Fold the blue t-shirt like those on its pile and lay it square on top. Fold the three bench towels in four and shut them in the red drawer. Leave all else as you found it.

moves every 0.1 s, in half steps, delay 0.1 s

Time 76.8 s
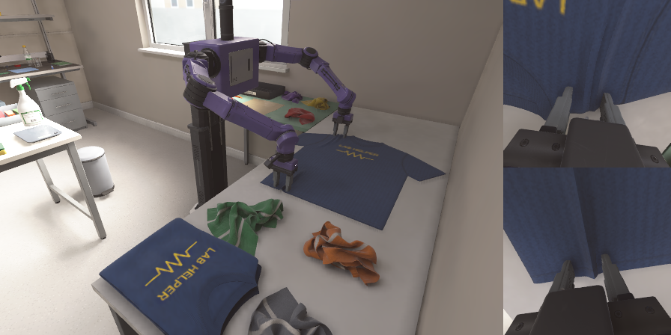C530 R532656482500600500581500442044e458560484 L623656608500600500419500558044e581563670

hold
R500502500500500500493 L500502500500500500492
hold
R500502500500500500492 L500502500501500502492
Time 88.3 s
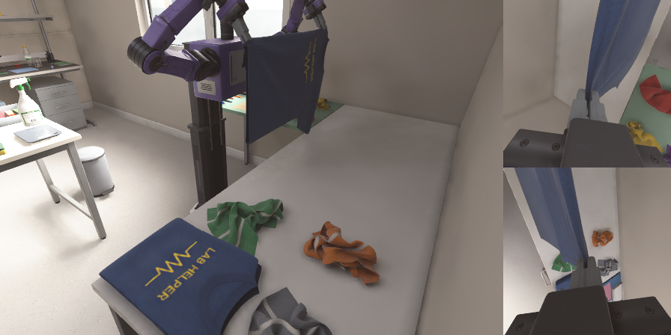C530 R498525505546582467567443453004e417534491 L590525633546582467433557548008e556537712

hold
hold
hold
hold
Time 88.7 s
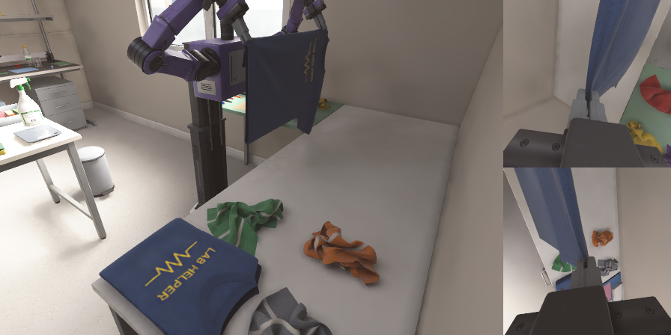C530 R498525505546582467567443453004e417534491 L590525633546582467433557548008e556537712

hold
hold
hold
hold
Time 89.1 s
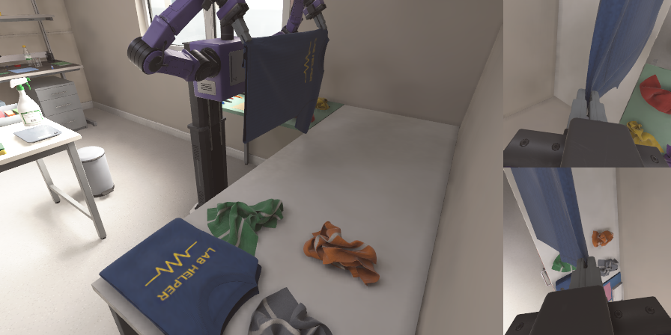C530 R498525505546582467567443453004e417534491 L590525633546582467433557548008e556537712

hold
hold
hold
hold
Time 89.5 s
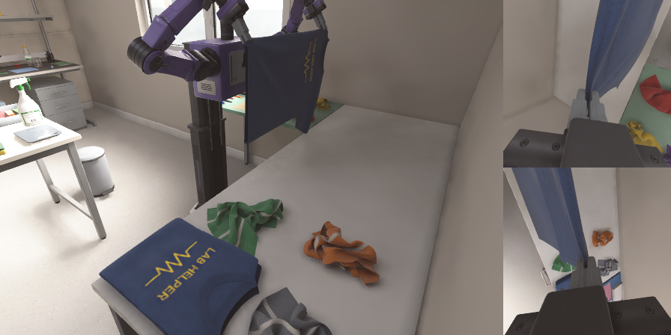C530 R498525505546582467567443453004e417534491 L590525633546582467433557548008e556537712

hold
hold
hold
hold
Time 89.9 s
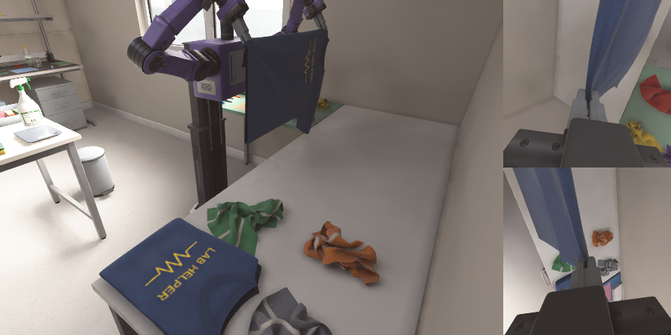C530 R498525505546582467567443453004e417534491 L590525633546582467433557548008e556537712

R493506504501500502500 L492504505501500502500
R485512510502500503500 L483510511502500503500
R474522519504500507500 L472522520504500507500
R464530525508500509500 L467530526506498510500
R460540530510500512500 L462540529510500512500
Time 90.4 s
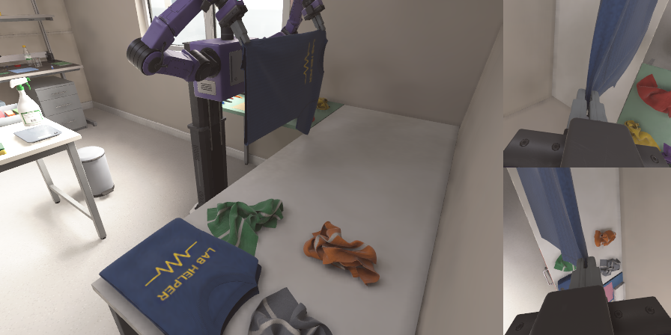C530 R495528507544584469569446452004e415536491 L587528635544584468432554549008e555539714

R461548527512500516500 L462548529512500516500
R469554522511500517500 L469554522512500516500
R480558513511502517500 L479558516512500516500
R491562508510502515500 L490562506511500514500
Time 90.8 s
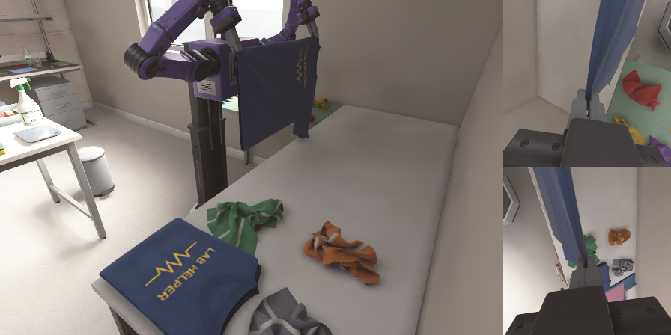C530 R488536512537589474573455448004e412540491 L580536639537589474427545552008e553543717

R495566503510500515500 L495566503510500515500
R498568501509500514500 L498570501509500514500
R499570498510500512500 L500570500509500514500
R500570500509500511500 L500570500510500512500
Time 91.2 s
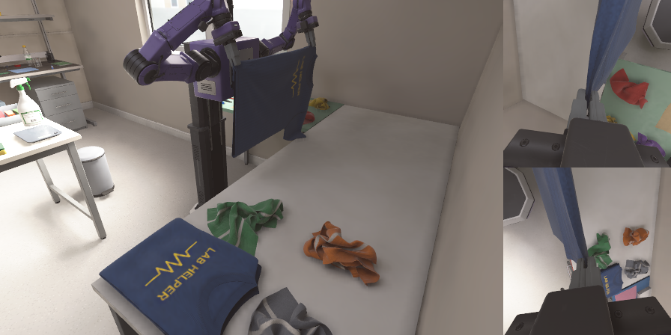C530 R487548512528594480576465446004e410545491 L579549640529594479424535554008e552548718

R500570500509500511500 L502568499509500511500
R502566499506500510500 L503566498508500509500
R505562497506500510500 L505562497505500508500
R510558494504500507500 L510560494504500507500
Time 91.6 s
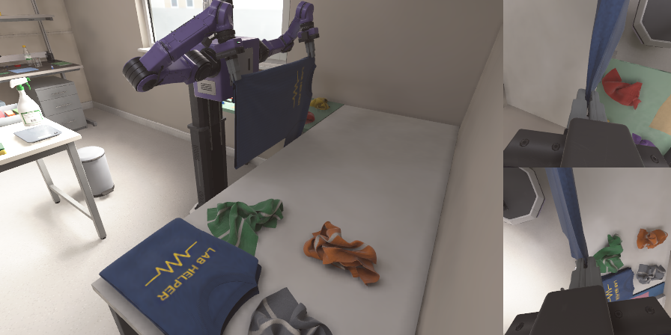C530 R488562512521597485579474444004e409550492 L580562639521597485422526556008e552551719

R516556488503500505500 L515556490503500505500
R521556484502500503500 L522556486503500505500
R527554478502500503500 L526554481
R532552475502500503500 L533552477504500502500
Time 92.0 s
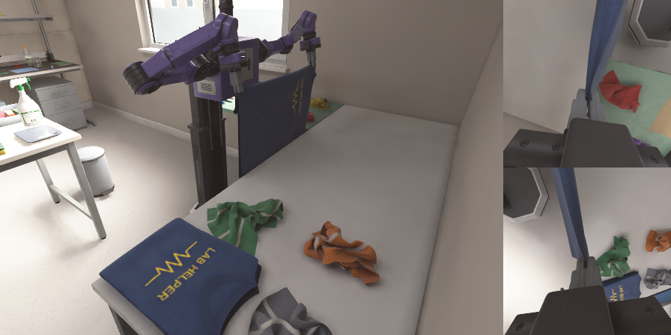C530 R491572510518597487579477443004e408552492 L583573637518598487421522557008e552552719

R538550474502500503500 L538550474504500502500
R543548470502500503500 L543548470502500503500
R543548468502500503500 L546546468502500503500
R543542468502500503500 L544542469
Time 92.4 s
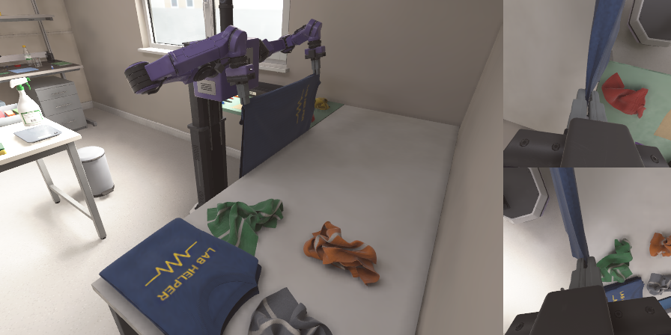C530 R497580505516598488580480443004e412550490 L589581633516598488420520557008e556549715

R540536470 L541536471501498502500
R533526474501500502500 L533526477501498502500
R524518482 L524518482
R514508491 L514508489
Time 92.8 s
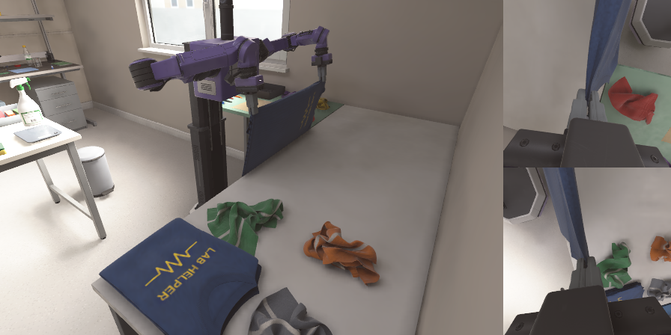C530 R504587500514598490580483443004e416547488 L596587628514599490420517557008e560545711

R505502497500500500500
hold
hold
hold
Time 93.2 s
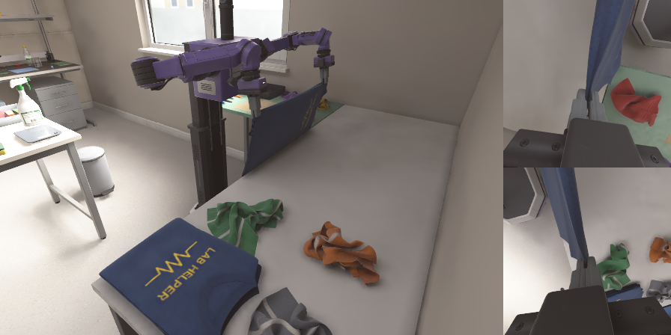C530 R505588500514598490580482443004e416547488 L597588627514598490420517557008e560545711

hold
hold
hold
hold
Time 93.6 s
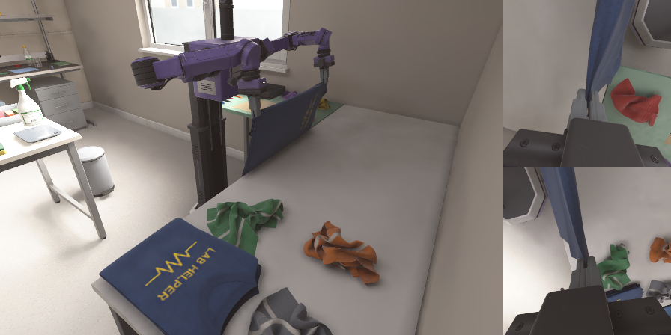C530 R505588500514598490580483443004e416547488 L597588627514598490420518557008e560545711

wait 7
B506500500
B518500500
B534500500
B547500500
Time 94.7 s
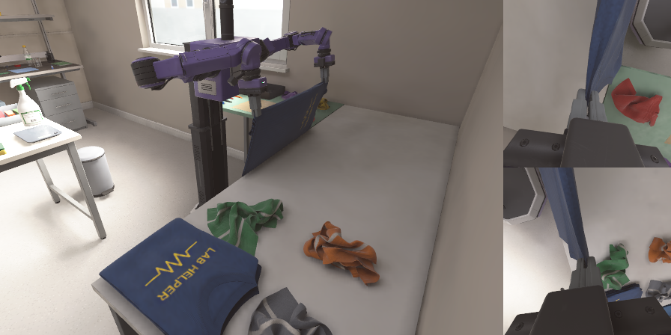C530 R508587498515598489580482443004e422547485 L600587625515598489420518557008e566545707

B557500500
B561500500
B561500500
B557500499
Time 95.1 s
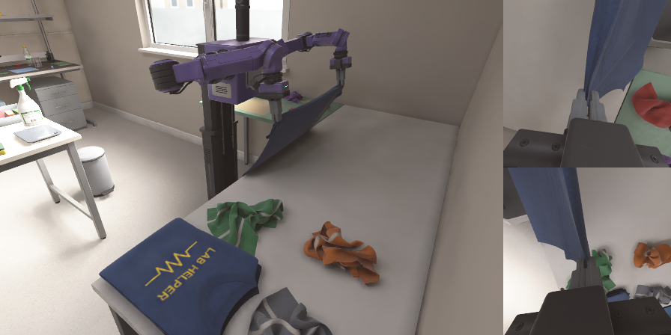C530 R530588484514599490580483443004e443547472 L622588612514598490419517557008e587545694

B548500499
B536500500
B521500500
hold
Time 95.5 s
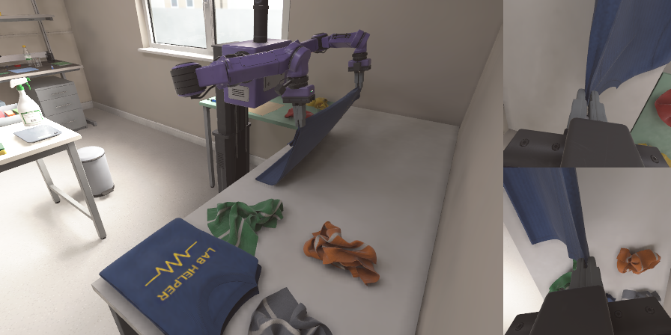C530 R546588474514599490580483443004e456546463 L638588602514599490420517557008e600545685

hold
hold
hold
hold
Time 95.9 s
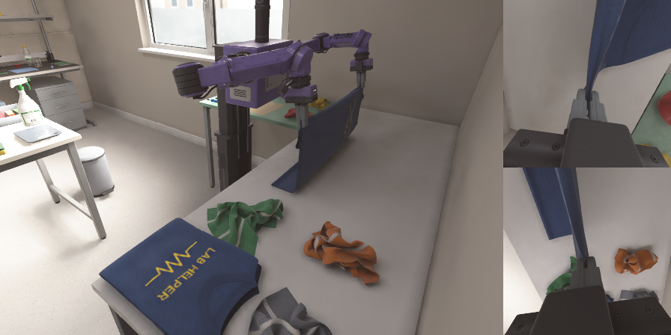C530 R544587475515598490580482443004e456547463 L637587602514598490420518557008e600545685

hold
hold
hold
hold
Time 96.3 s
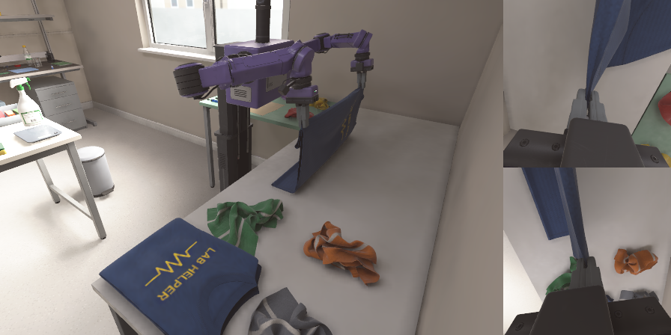C530 R545588474514598490580483443004e456547463 L637588602514598490420517557008e600545685

hold
hold
hold
hold
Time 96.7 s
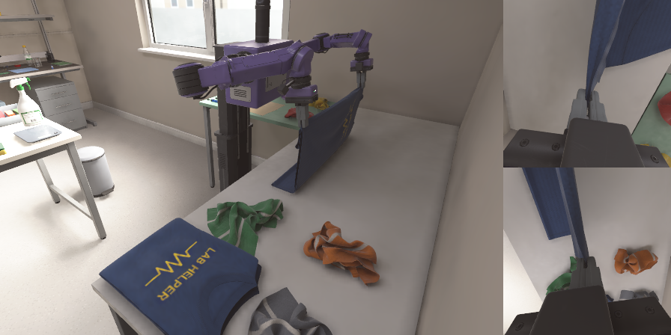C530 R545588474514598490580483443004e456547463 L637588602514598490420518557008e600545685

hold
hold
hold
hold
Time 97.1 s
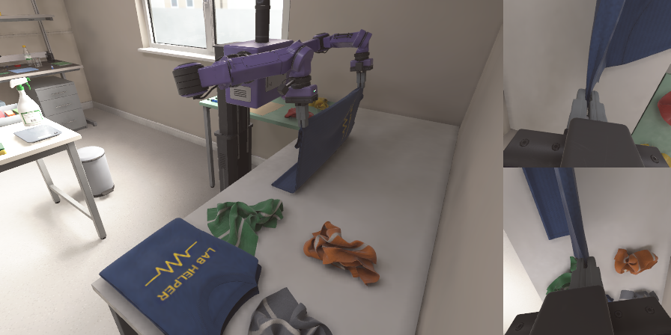C530 R545588475514598490580483443004e456547463 L637588602514598490420518557008e600545685

hold
hold
hold
hold
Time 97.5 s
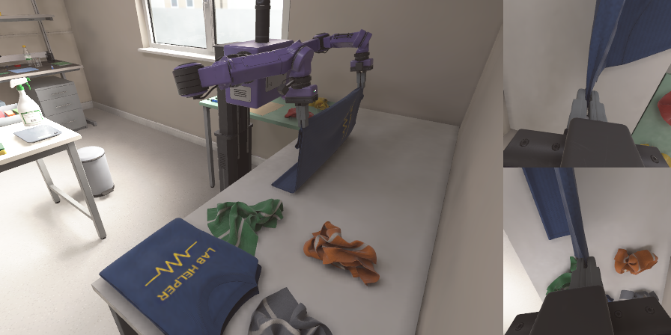C530 R545588475514598490580483443004e456547463 L637588602514598490420518557008e600545685

hold
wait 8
R505506497 L503504498
R510512494 L508512495
R516522488 L517522489
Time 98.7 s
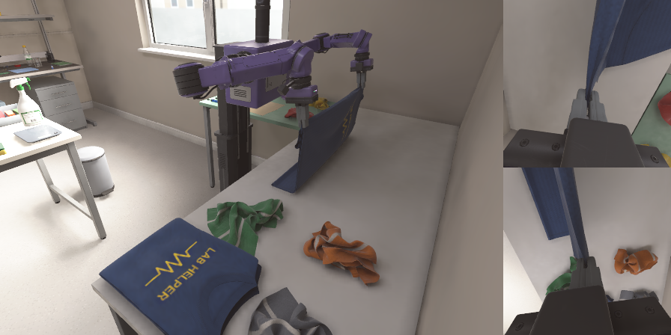C530 R546589474514598490580483443004e457546463 L638588601514598490420518557008e601544685

R523528483 L524530485
R529536479 L528536480
R534540476 L530540476
R535544473499500498500 L533544477499500498500
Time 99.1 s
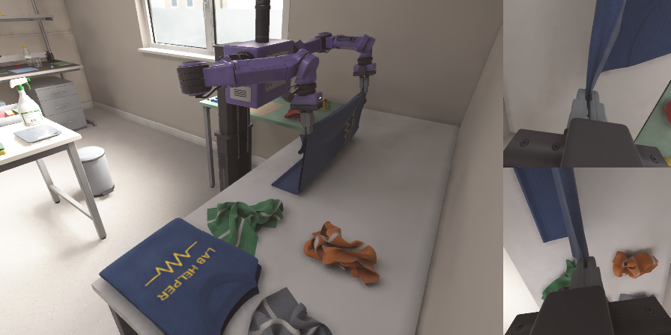C530 R551595471514599490580483443004e460545462 L642595598514599490420517557008e604543682

R535544473 L534544476
R535544473 L534544476
R536544475 L534544476
R536544475 L534544476
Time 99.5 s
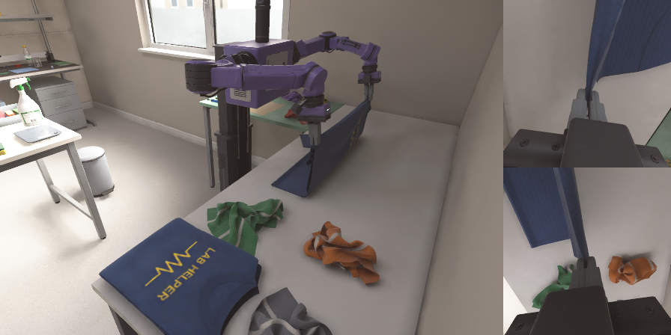C530 R557603466514598490580483443004e466543460 L648603594514598490420518557008e608542676

R538544474499500498500 L534544476
R537544472 L534544476
R535544473 L534544476499500498500
R535544473 L536544475
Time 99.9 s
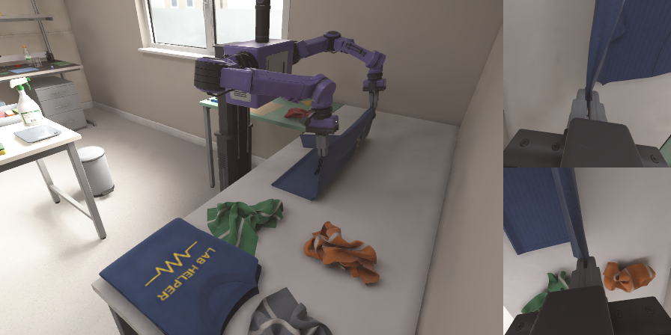C530 R564611461515598490580482443004e473542459 L655611589515598490420518557008e612542670

R536544475499500498500 L536544475
R536544475 L536544475
R536544475 L534544476499500498500e518514465
R537544472 L534544476e519520462
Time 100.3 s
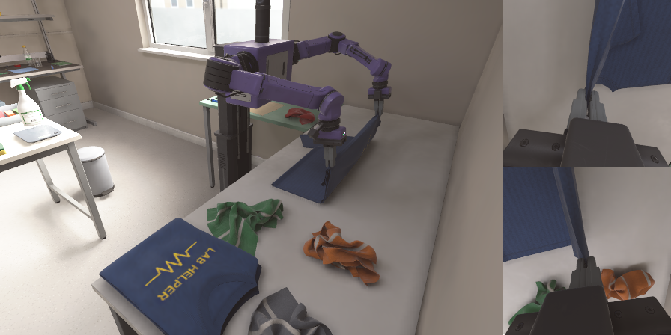C530 R570619457515598489580482443004e481542458 L661619585515598490420518557008e616543663

R537542472499500498500 L534542476
R537542472e539516499 L536544475499500498500
R536544475e538518500 L535544473498500497500
R536544475498500497500 L535544473
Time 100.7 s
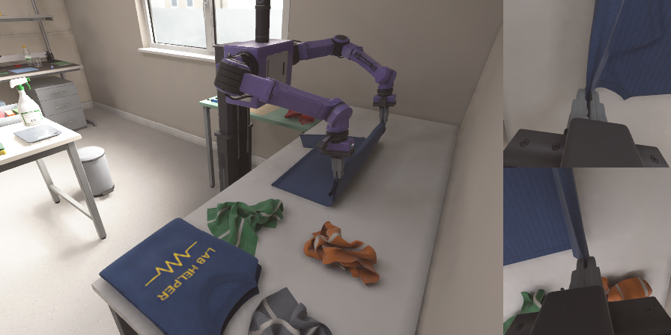C530 R577627452515598489580481443004e489544458 L667627580516598489420519557008e619546655

R535544473 L536542475
R535542473 L538542474498500497500
R535544473499500498500 L538544474
R538544474 L536544475
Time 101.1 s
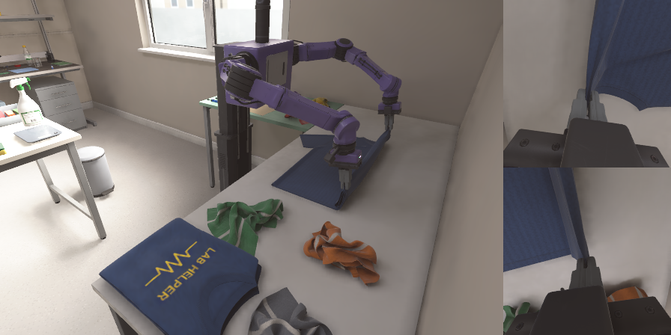C530 R583635448517598488580480443004e497548459 L674635575517598488420521557008e621550647

R538544474498500497500 L536544475499500498500
R538544474 L536544475498500497500
R535542473 L538544474
R535542473499500498500 L538542474
